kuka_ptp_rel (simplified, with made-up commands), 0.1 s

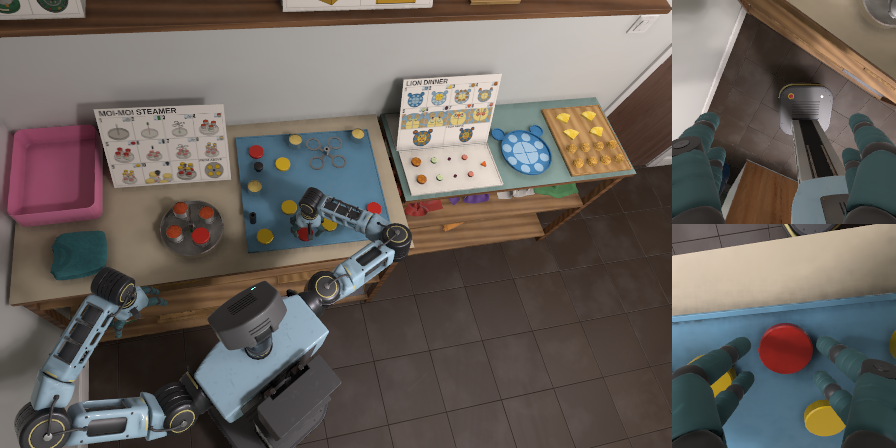R joints 98 101 -112 121 81 -79 -32, 334 -428 47, -1 0 -100, 59 80 0, 58, tips 19 -37 131, 19 37 132, -19 37 131, -19 -38 131. L joints 144 53 -104 119 -48 101 -24, 328 178 348, 0 0 -100, 0 -100 0, 112, tips 19 66 131, 19 -66 131, -19 -66 131, -19 66 131. Torso joints 659. Base. Camera -140 132 1607, 24 -38 -89, -65 -74 14

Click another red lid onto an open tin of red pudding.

R: PTP_REL {A1 -0.57, A2 -0.39, A3 -0.43, A4 -0.47, A5 -0.30, A6 1.00, A7 0.02}
R: GRIP(58.0)
